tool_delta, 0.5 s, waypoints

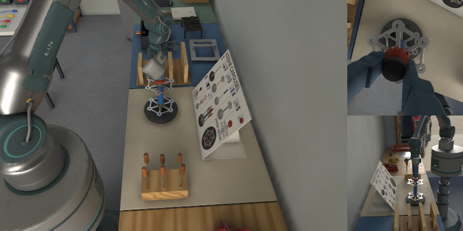R -54 702 830, -1 100 1, 17 1 -98, 32. Base. Camera 944, 0 75 66, 100 -1 0

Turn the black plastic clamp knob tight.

R489495500499500613468 B500500500
